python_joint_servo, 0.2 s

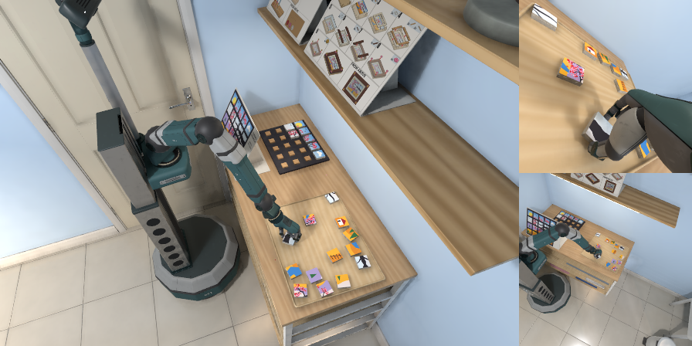R joints 51 55 97 -10 -9, 454 -468 22, -6 -8 -99, 73 -69 1, 29, tips 15 16 124, 15 77 125, 7 44 66. Torso joints 677. Base. Camera 162 -1058 1227, 19 62 -76, 93 -36 -6
arm.servo_j([0.886, 0.955, 1.701, -0.173, -0.165])
arm.gripper.move(0.029)
arm.move_thumb(0.015, 0.016, 0.124)
arm.move_index(0.015, 0.077, 0.125)
arm.move_middle(0.007, 0.044, 0.066)
torso.move(0.677)
base.move(0.000, 0.000, 0.000)

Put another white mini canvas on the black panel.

arm.servo_j([0.861, 0.948, 1.720, -0.199, -0.321])
arm.gripper.move(0.015)
arm.move_thumb(0.015, 0.021, 0.123)
arm.move_index(0.015, 0.071, 0.125)
arm.move_middle(0.006, 0.044, 0.066)
